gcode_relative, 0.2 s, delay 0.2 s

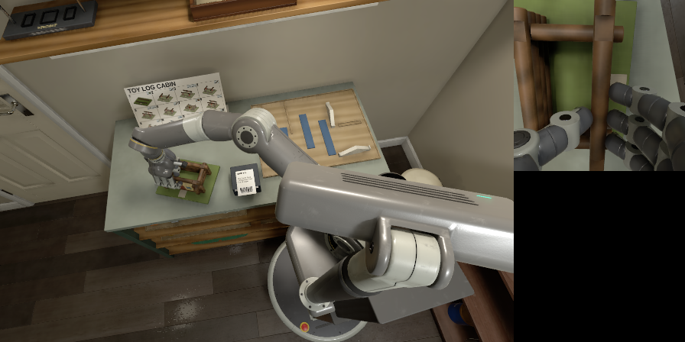R 515 536 125, 0 0 -100, -87 50 0, 14, tips 0 -19 175, 30 18 178, 0 18 178, -30 18 178. Base. Camera -70 266 1137, 45 -6 -89, -27 -96 -7

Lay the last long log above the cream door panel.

G91 G1 X0.0 Y0.0 Z0.0 A0.0 B0.0 C0.0 S0.3
M100 (thumb) 0.0 -1.3 -0.2
M100 (ring) 0.0 -1.0 -0.8
